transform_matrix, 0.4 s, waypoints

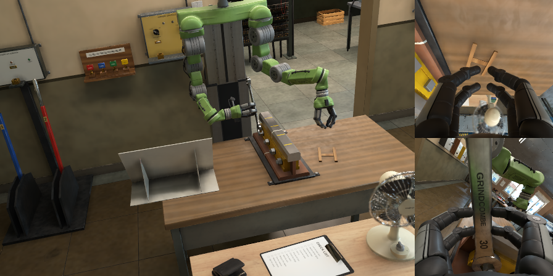R 335 81 174, -1 100 1, 79 0 61, 25, tips 19 -23 129, 18 18 129, -18 19 129, -18 -23 129. L 597 371 141, 34 0 -94, -1 100 0, 11, tips 18 14 147, 18 -14 147, -18 -14 146, -18 14 147. Base. Camera 2238 -388 1099, -87 8 -48, 16 98 -12
right matrix: -0.614 0.789 -0.008 0.335 -0.010 0.003 1.000 0.081 0.789 0.614 0.006 0.174; gripper: 0.025; thumb: 0.019 -0.023 0.129; index: 0.018 0.018 0.129; middle: -0.018 0.019 0.129; ring: -0.018 -0.023 0.129
left matrix: -0.940 -0.011 0.342 0.597 -0.010 1.000 0.004 0.371 -0.342 0.000 -0.940 0.141; gripper: 0.011; thumb: 0.018 0.014 0.147; index: 0.018 -0.014 0.147; middle: -0.018 -0.014 0.146; ring: -0.018 0.014 0.147
base: 0.000 0.000 0.000

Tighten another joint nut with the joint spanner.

right matrix: -0.588 0.808 -0.009 0.352 -0.009 0.004 1.000 0.081 0.808 0.589 0.005 0.166; gripper: 0.010; thumb: 0.018 -0.009 0.123; index: 0.017 -0.001 0.118; middle: -0.019 -0.003 0.116; ring: -0.019 0.002 0.115
left matrix: -0.939 -0.011 0.342 0.596 -0.010 1.000 0.004 0.371 -0.342 0.000 -0.940 0.141; ring: -0.018 0.013 0.147
